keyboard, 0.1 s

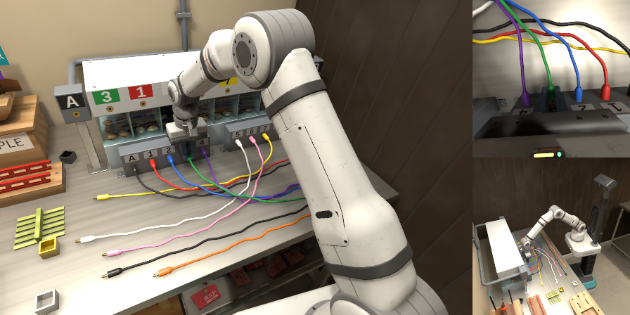R -112 560 642, 0 100 -1, -90 0 -43, 13. Base. Camera 615, 5 65 75, 100 -7 0

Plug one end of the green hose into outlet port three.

> a2 w5 x13
